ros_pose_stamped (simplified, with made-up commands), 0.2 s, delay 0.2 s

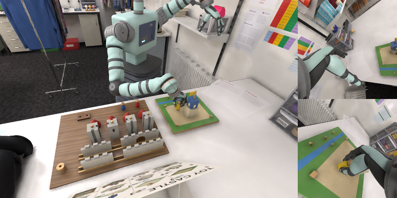R 470 -243 1013, 0 0 -100, 59 81 0, 19, tips 13 22 104, 18 52 105, 3 54 105. L 468 -6 1354, 0 0 -100, -100 0 0, 81, tips 13 10 103, 18 -89 104, 3 -90 105. Base. Camera 666 -845 1567, -42 64 -65, 82 58 4
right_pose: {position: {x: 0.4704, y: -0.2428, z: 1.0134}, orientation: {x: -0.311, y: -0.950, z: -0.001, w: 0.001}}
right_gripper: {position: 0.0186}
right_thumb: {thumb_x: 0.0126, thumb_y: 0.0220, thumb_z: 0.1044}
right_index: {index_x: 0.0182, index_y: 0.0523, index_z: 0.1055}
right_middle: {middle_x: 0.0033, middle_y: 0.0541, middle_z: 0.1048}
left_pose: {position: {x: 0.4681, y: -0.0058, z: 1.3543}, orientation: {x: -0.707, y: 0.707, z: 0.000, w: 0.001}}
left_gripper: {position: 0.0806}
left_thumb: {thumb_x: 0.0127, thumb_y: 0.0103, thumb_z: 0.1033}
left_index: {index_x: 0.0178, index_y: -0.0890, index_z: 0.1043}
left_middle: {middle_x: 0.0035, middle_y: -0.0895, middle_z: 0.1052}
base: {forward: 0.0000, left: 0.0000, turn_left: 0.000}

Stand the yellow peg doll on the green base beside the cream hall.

right_pose: {position: {x: 0.4696, y: -0.2413, z: 1.0091}, orientation: {x: -0.311, y: -0.950, z: -0.001, w: 0.000}}
right_gripper: {position: 0.0041}
right_thumb: {thumb_x: 0.0138, thumb_y: 0.0302, thumb_z: 0.1030}
right_index: {index_x: 0.0178, index_y: 0.0469, index_z: 0.1039}
right_middle: {middle_x: 0.0034, middle_y: 0.0525, middle_z: 0.1047}
base: {forward: 0.0001, left: -0.0001, turn_left: 0.000}
